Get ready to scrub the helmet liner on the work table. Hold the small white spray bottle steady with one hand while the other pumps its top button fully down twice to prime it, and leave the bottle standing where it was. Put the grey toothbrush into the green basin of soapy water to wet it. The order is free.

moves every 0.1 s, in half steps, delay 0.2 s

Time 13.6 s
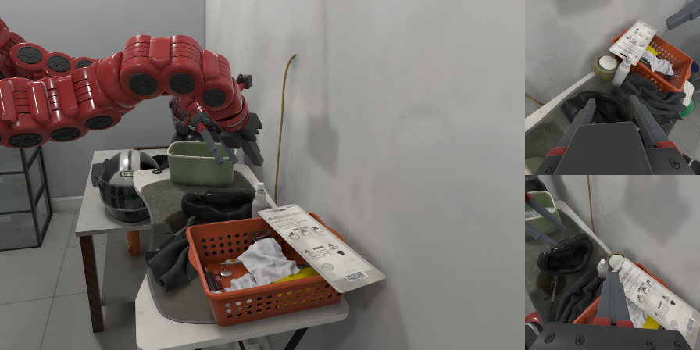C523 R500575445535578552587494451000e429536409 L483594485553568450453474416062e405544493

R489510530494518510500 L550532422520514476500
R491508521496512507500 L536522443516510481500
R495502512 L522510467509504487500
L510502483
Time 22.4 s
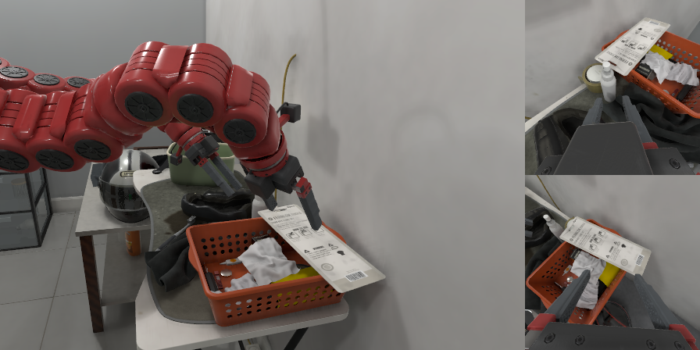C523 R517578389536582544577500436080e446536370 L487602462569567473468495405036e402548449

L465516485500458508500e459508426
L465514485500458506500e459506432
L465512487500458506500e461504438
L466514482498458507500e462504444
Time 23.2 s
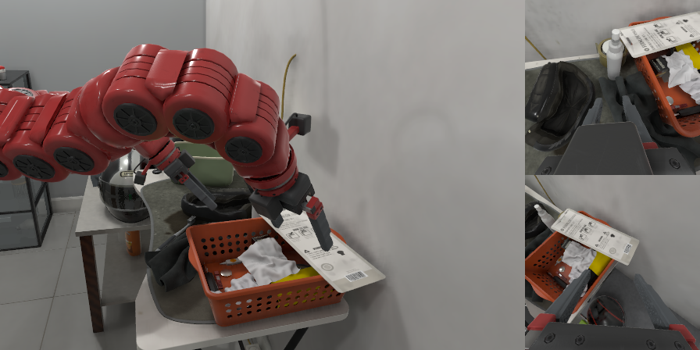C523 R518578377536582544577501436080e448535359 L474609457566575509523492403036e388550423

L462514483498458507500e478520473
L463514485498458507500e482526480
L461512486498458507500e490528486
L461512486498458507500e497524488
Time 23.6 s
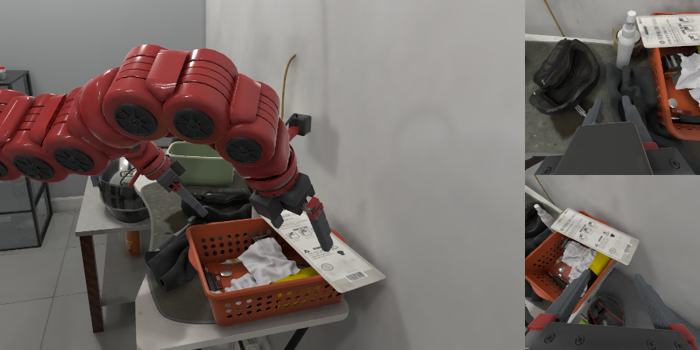C523 R518578377536582544577501436080e448535359 L468611453558578525548493413036e382552416

L458514484498456507500
L460512484498456507500
L461510486498456507500
L458514482496458509500
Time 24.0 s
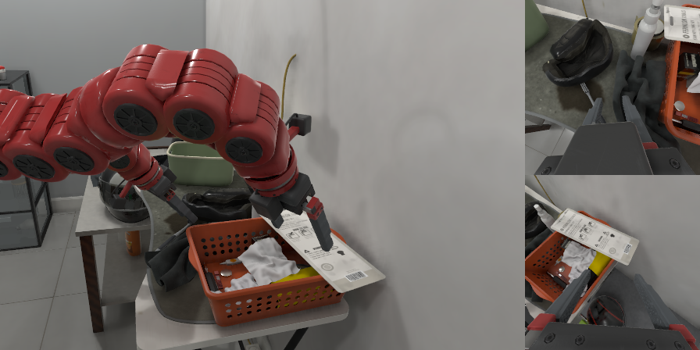C523 R518578377536582544577501436080e448535359 L460615450545581538570494429036e380556413

L458514484496460509500
L465510485498464507500
L472508487497472505500
L480506493497482505500
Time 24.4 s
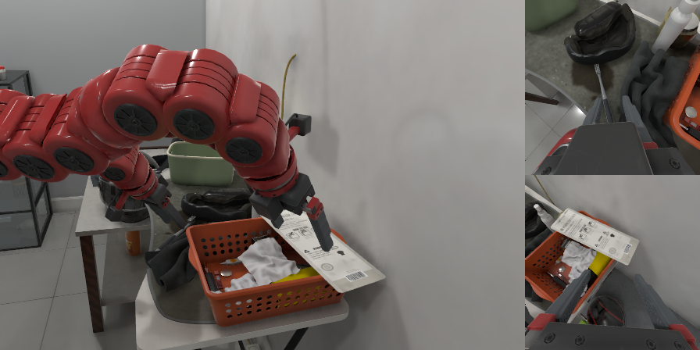C523 R519578377536582544577501436080e448535359 L453617447530583548587497451036e383557411

L491500498499490502500
hold
hold
hold
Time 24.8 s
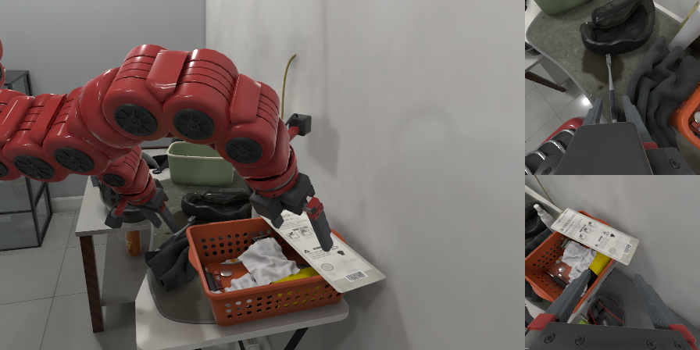C523 R518578377536582544577501436080e448535359 L449619445520584550593499463036e386557410

hold
hold
R497496503 L497498503
hold
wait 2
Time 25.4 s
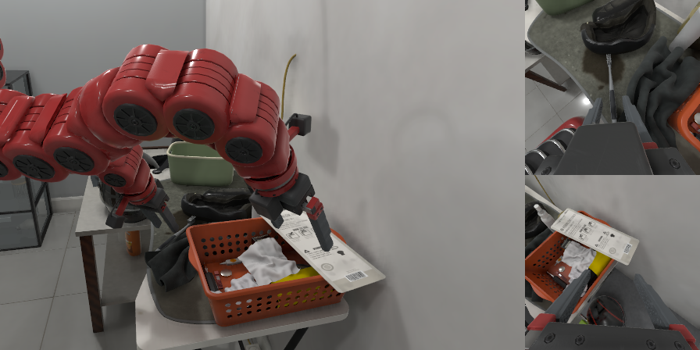C523 R518578377536582544577501436080e448535359 L450619445520584550593500464036e386557410

L500510508
L504524515500500500494
L507538525
L509542527
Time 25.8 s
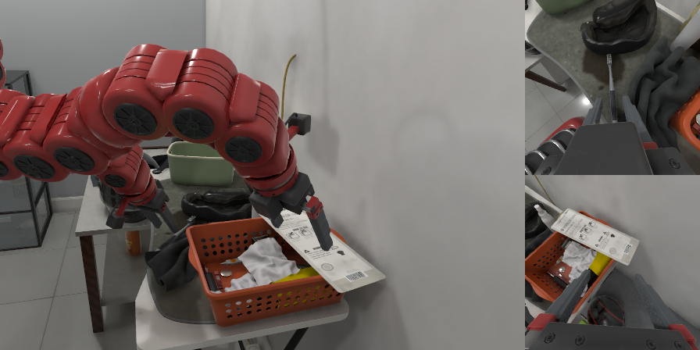C523 R518578377536582544577501436080e448535359 L450620446520584551593500464036e386557411

L509538525
L505528519
L501516512
hold
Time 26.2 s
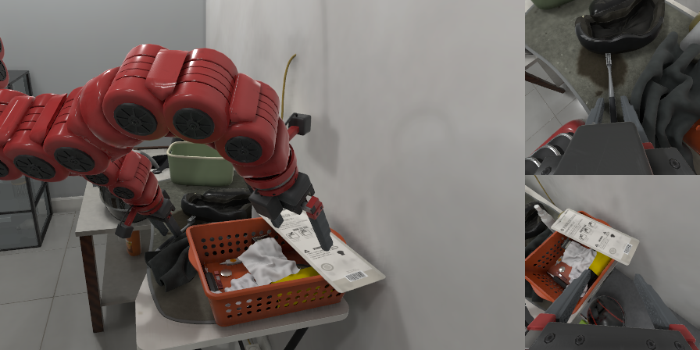C523 R518578377536582544577501436080e448535359 L452628451520584551593500464030e389561415

hold
L498498501500500500490
L498498501500500500490
L498498501500500500490
L498498501499500498490
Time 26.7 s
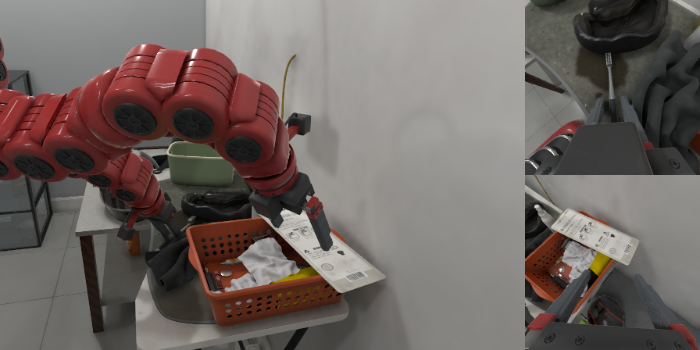C523 R518578377536582544577501436080e448535359 L452629452520584551593500464030e389562417

L498498501499500498490
L498498501500500500490
L498498501500500500494
L498498501500500500494
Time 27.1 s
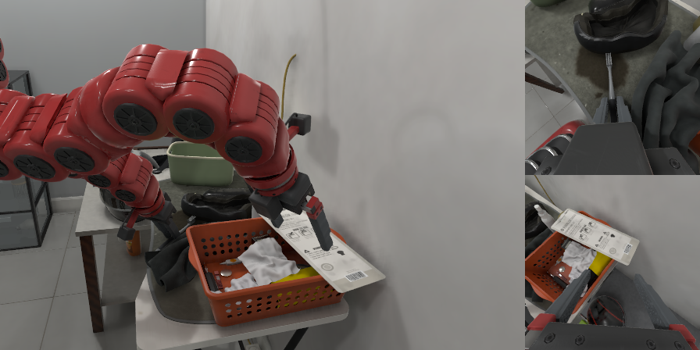C523 R518578377536582544577501436080e448535359 L452629452520584551593499464012e389562417

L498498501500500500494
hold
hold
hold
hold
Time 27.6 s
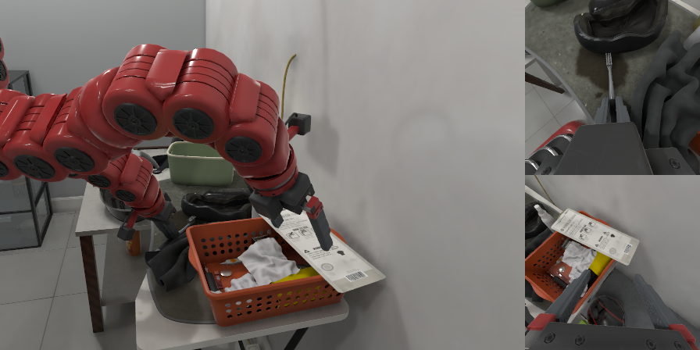C523 R518578377536582544577501436080e448535359 L452629451520584551593500464011e389562417

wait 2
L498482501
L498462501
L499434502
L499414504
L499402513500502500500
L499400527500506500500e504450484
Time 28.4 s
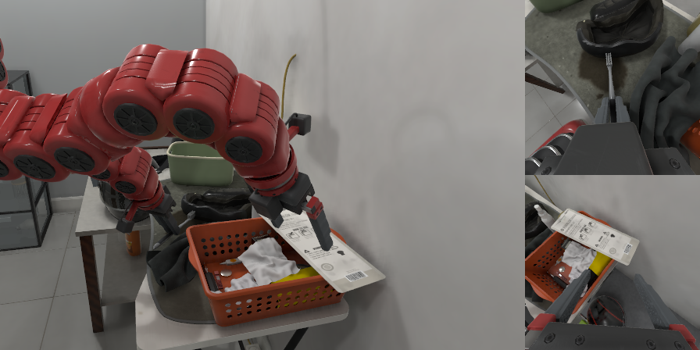C523 R518578377536582544577501436080e448535359 L452623451520584550593499464011e388560415

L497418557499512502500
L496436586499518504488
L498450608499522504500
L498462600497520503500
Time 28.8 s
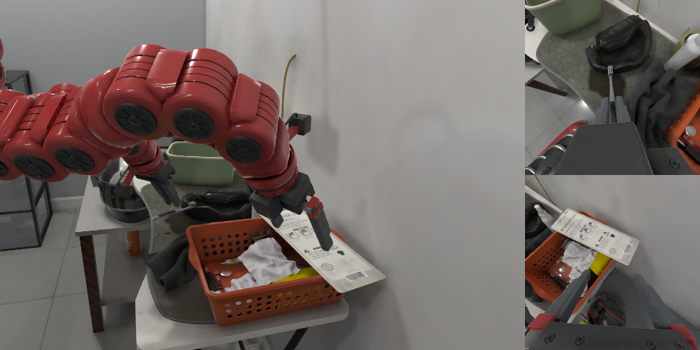C523 R518578377536582544577501436080e448534359 L452607454522585549592499461012e388551412

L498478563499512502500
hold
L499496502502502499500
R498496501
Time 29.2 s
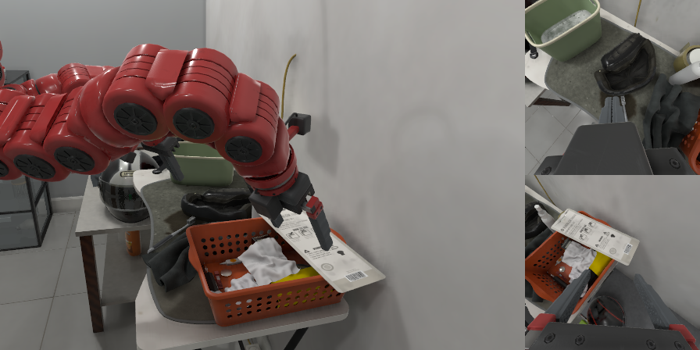C523 R518578377536582544577501436080e448535359 L452599472525586543586500450000e391548419

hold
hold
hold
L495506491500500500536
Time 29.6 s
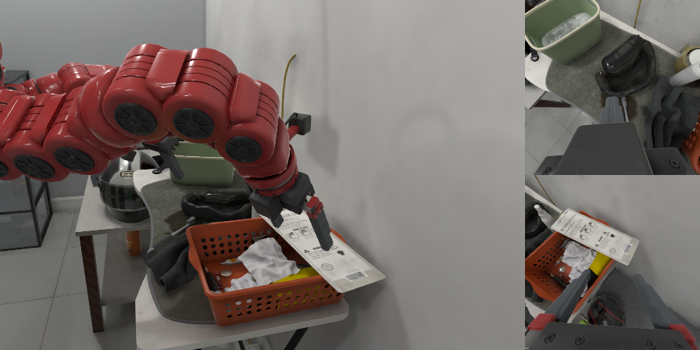C523 R518578377536582544577501436080e448534359 L452598474526586544586500448000e391548419

L494516477500498500500
L488532456501496498500
L485544438501496498500
L482554426503494497500
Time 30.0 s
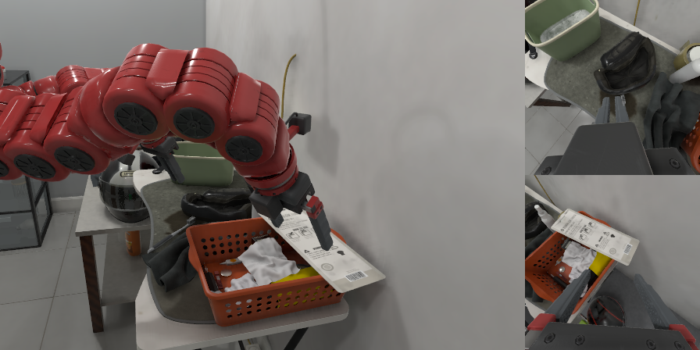C523 R518578377536582544577501436080e448534359 L451600471526586544586501449016e390548418

L483558422
R498498501 L483558420501494498500
L482554426501494498500
L486542442
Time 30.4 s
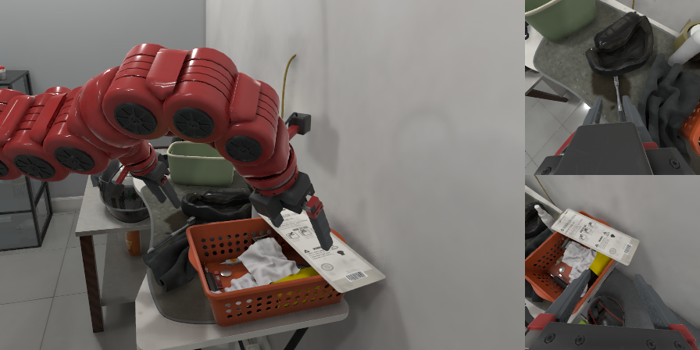C523 R518578377536582544577501436080e448534359 L449611457525585547588500452036e383553413

L490528461
L495512481499500498500
hold
L498498501
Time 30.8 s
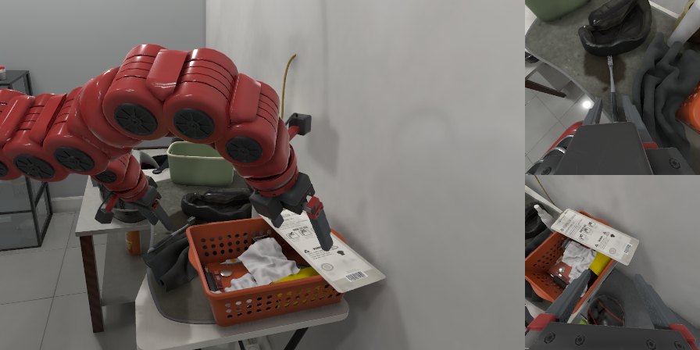C523 R518578377536582544577501436080e448534359 L446619446525584548589500454036e380558410

L498498501
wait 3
L502510508
L506522513499498502494
L510534522
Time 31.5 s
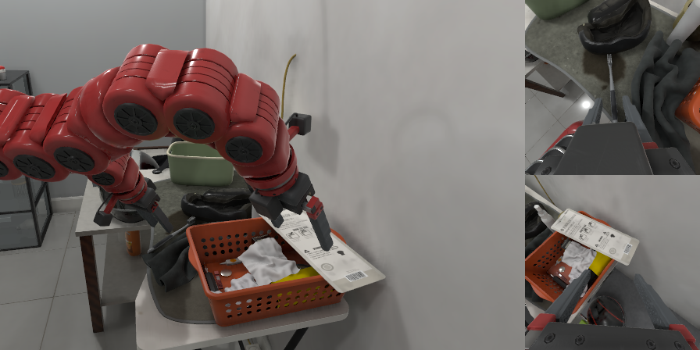C523 R518578377536582544577501436080e448534359 L446619446525584548589500454036e379558410

L511540526
L509538525
L507528517
L503514510
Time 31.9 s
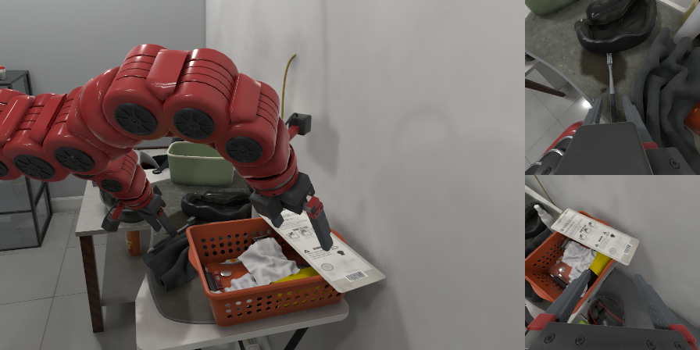C523 R518578377536582544577501436080e448534359 L448624449524584549589501455036e382561413

hold
hold
L498498501500500500490
L498498501500500500490
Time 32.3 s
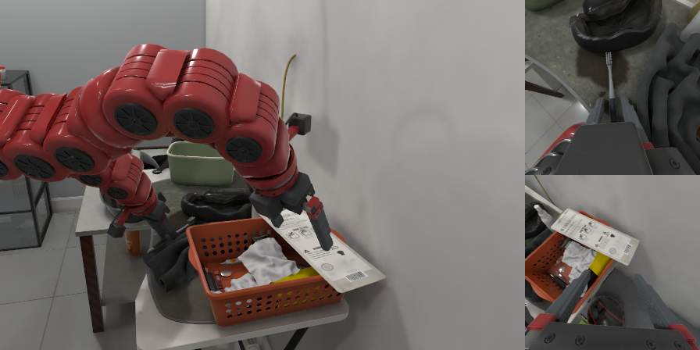C523 R518578377536582544577501436080e448534359 L449629452524584548589500455030e384563416

L498498501500500500490
L498498501500500500490
L498498501500500500492
L499498502500500500494
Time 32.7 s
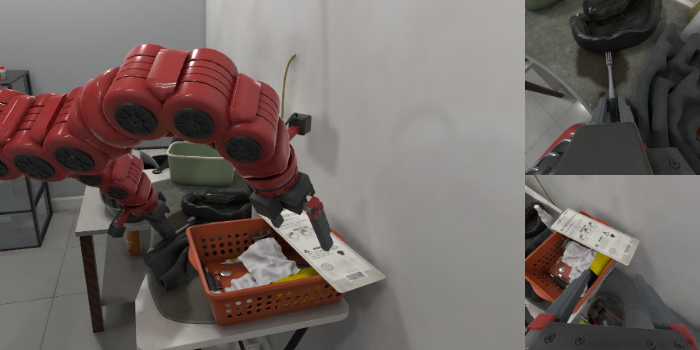C523 R518578377536582544577501436080e448534359 L449629451524584548589500455016e384563416

L499498502500500500494
L498498501500500500494
L498498501
hold
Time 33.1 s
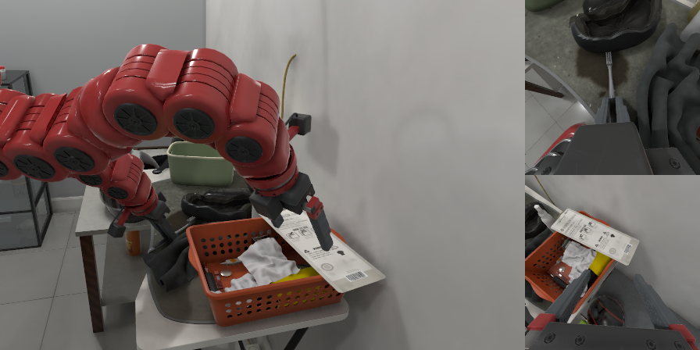C523 R518578377536582544577501436080e448534359 L449629451524584548589501455011e384563416

hold
L498482501
L498462501
L499434502
L499414504499500498500e502454477
L499402511500502500500
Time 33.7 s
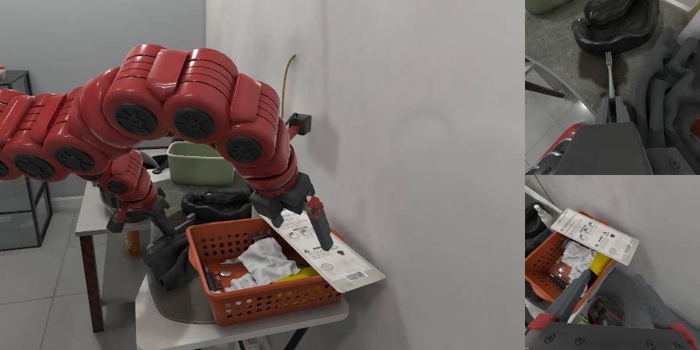C523 R519578377536582544577501436080e448534359 L449626451524584548589501455011e383562415

L497402528500504500500
L499416556501510502500
L500436585499516502500
L499450606497518505500
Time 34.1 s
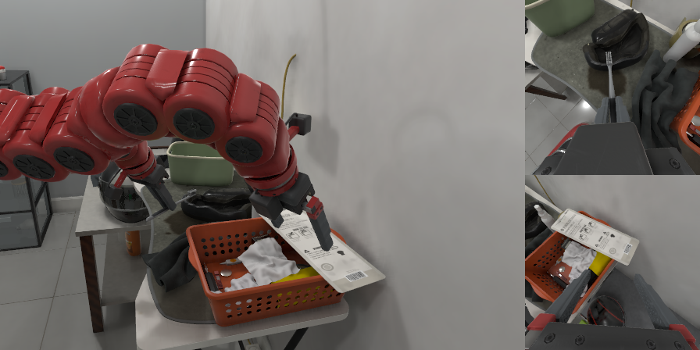C523 R518578377536582544577501436080e448534359 L449607455525585546588499453011e383553411

L499458612497520505500
L501462612497520503500
L501464612497520503500
L501468613497522503500
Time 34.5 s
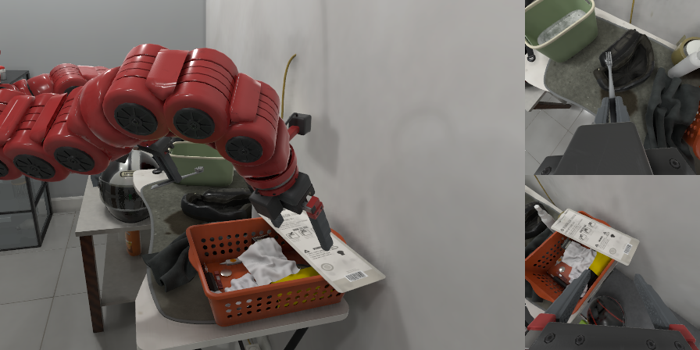C523 R518578377536582544577501436080e448534359 L450598474528587541582501442011e388548418

L501472613497522503500
L502474615497520503500
L504476617497520503500
L504480615495522503500
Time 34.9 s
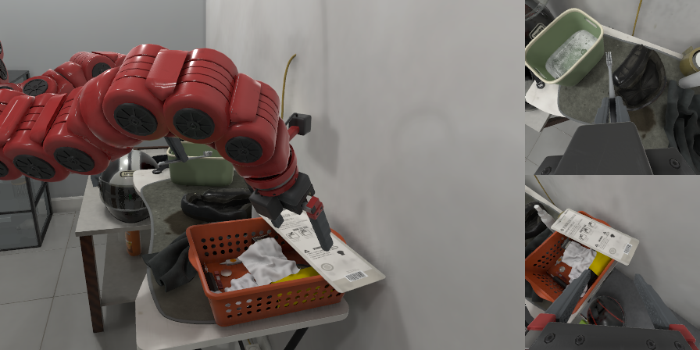C523 R518578377536582544577501436080e448534359 L450593495532588534573501432011e397546432

L504484615495522503500
L504488615495522503500e529482631
L508490614494522502500e522476635
L508492614494522502500
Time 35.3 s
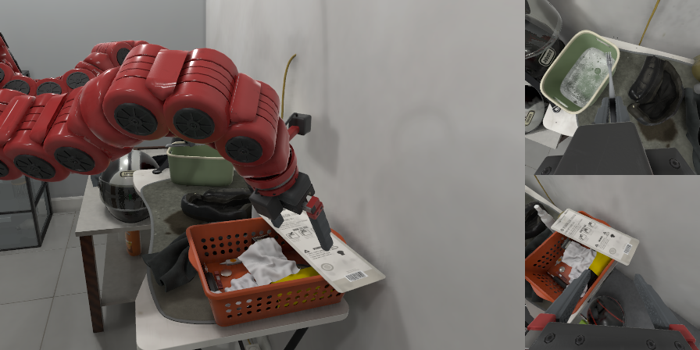C523 R518578377536582544577501436080e448535359 L452590517533590527563501422011e404545455

L508498606496520501500
L504498586498516501500
L502500560498510501500
L502498531
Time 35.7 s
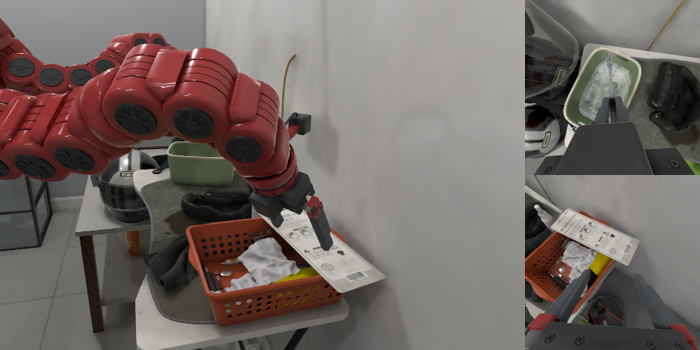C523 R518578377536582544577501436080e448535359 L454590538534592520552499414011e407541480

L503498510499502498500
L501498498
hold
hold
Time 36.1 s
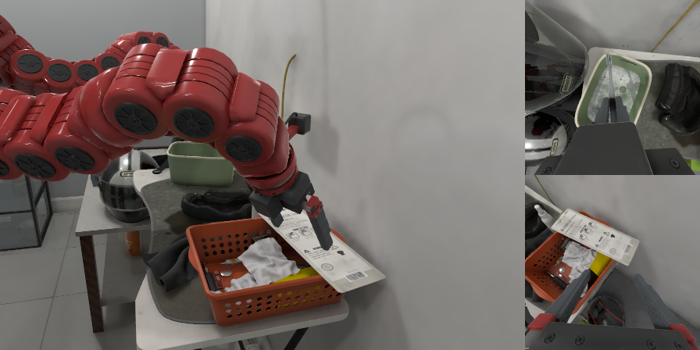C523 R518578377536582544577501436080e448535359 L454590544535592518549498413011e406540490

hold
hold
L499498498
L499498496
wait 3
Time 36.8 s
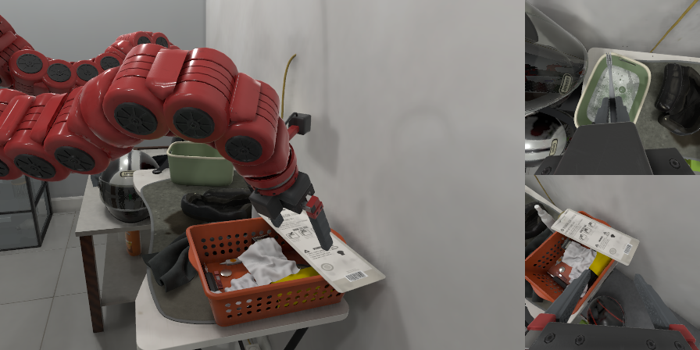C523 R518578377536582544577501436080e448535359 L454590543535592518549498413011e406540490

L498510501
L498526501
L498552501
L498572501
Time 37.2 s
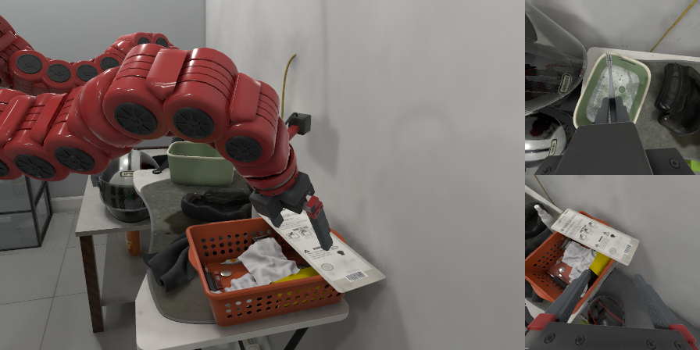C523 R518578377536582544577501436080e448535359 L454591543535592518549498413011e405540490

L496588501500500500500
L496594501
L494590502
L496578499
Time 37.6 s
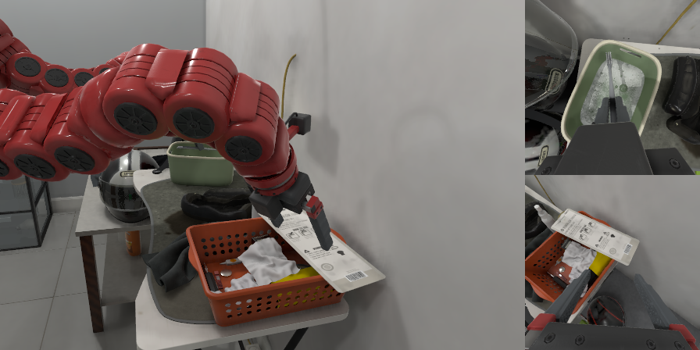C523 R518578377536582544577501436080e448535359 L454606543534592517548498412011e403547490

L498558499
L495540497
L498520499
L498506501
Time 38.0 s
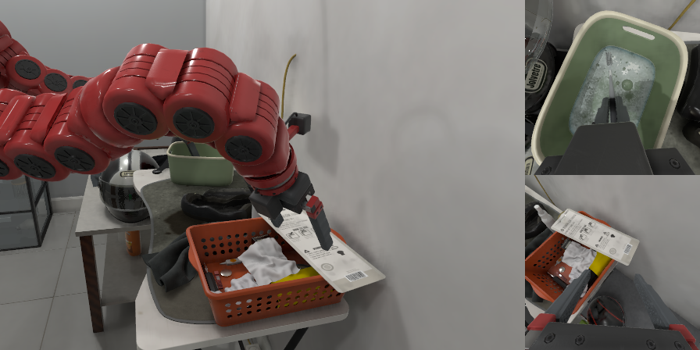C523 R518578377536582544577501436080e448535359 L454620543535592518548498413011e400554492

hold
hold
hold
L498498499500500500523
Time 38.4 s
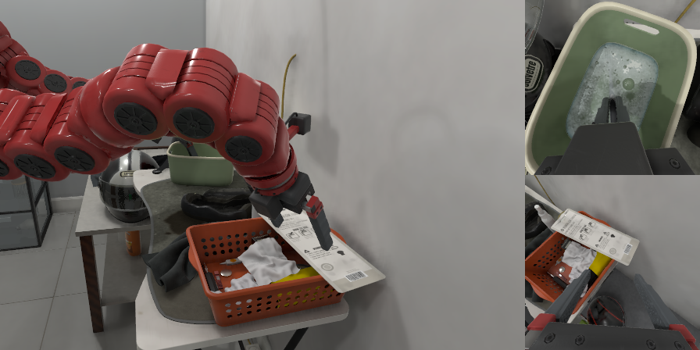C523 R518578377536582544577501436080e448535359 L454621543535592518549498413011e399555492

hold
hold
hold
hold
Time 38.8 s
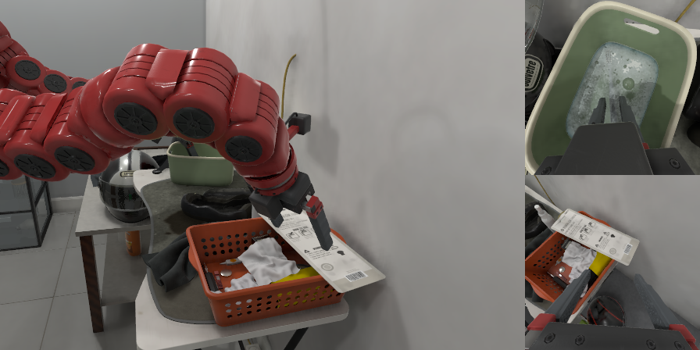C523 R518578377536582544577501436080e448535359 L454621543535592518549499413030e399555492

hold
L498488501
L498470499
L498440499
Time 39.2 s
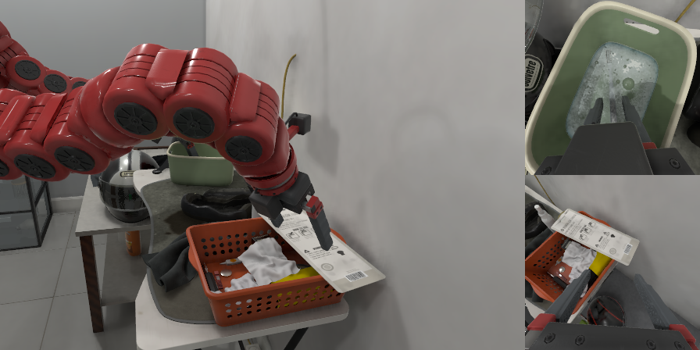C523 R518578377536582544577501436080e448535359 L454621543535592518549499413034e399555492

L495410497e519458487
L490388494e524446481
L487378489502498499500e527442476
L479382475505496495540e522448451
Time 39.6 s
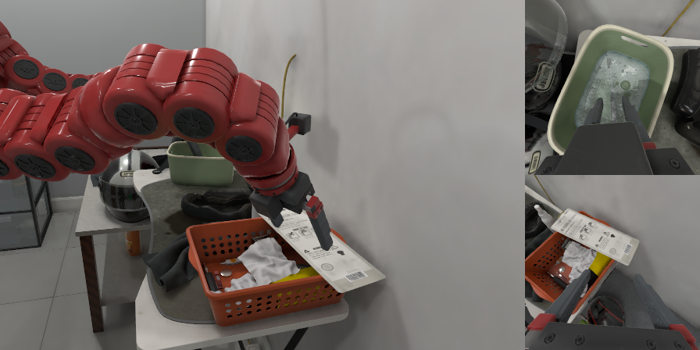C523 R518578377536582544577501436080e448534359 L453612543535592518548498413034e401551490

L465398454508494490540e516448413
L449424433510492485540e501466382
L439448421512490482538e483484368
L440468423512490484500
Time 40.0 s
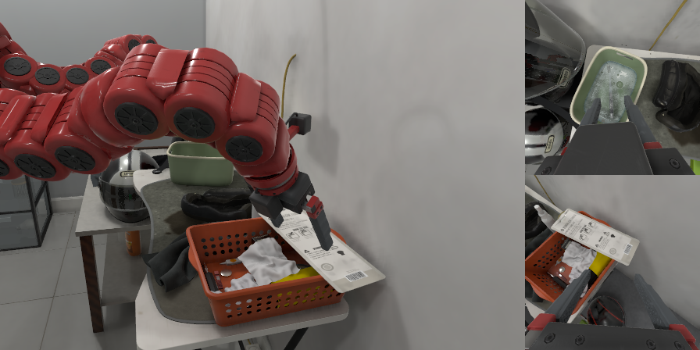C523 R518578378536582544577501436080e448534359 L449588537540589522551499414049e404541480

L451478441511490489500
L465488462507494494500
L483492484
hold
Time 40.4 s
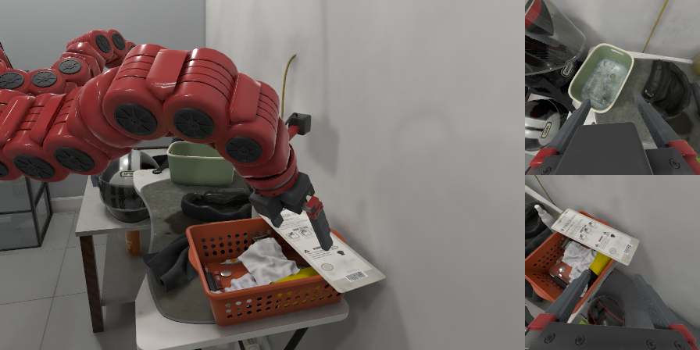C523 R518578377536582544577501436080e448535359 L438582524547582531556500417080e400540457

hold
L498498501
hold
hold
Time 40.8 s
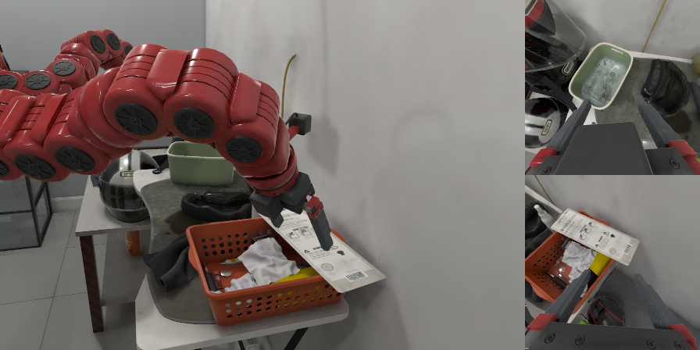C523 R518578377536582544577501436080e448535359 L438582523547582532556500417080e398540454

hold
hold
L498498501
hold
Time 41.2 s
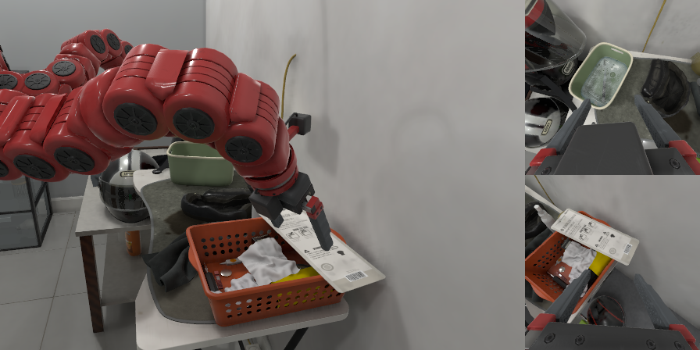C523 R518578377536582544577501436080e448535359 L438582522547582532556500417080e398540454

hold
hold
hold
hold
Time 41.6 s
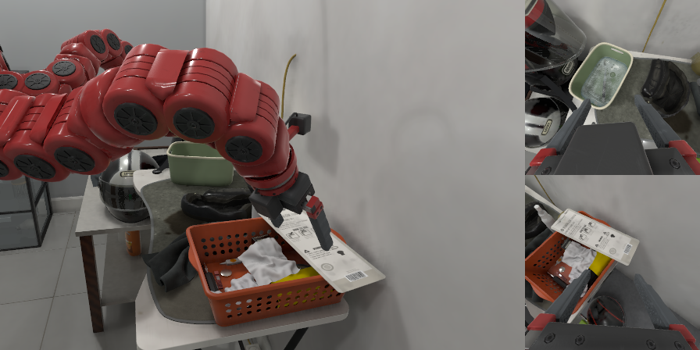C523 R518578377536582544577501436080e448535359 L438582522547582532556500417080e398540454

hold
hold
hold
hold
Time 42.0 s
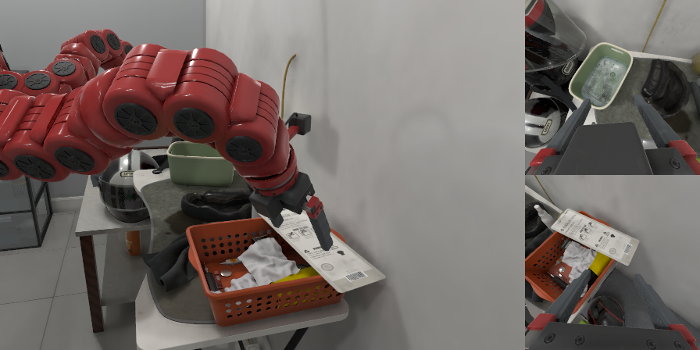C523 R518578377536582544577501436080e448535359 L438582522547582532556500417080e398540454

done
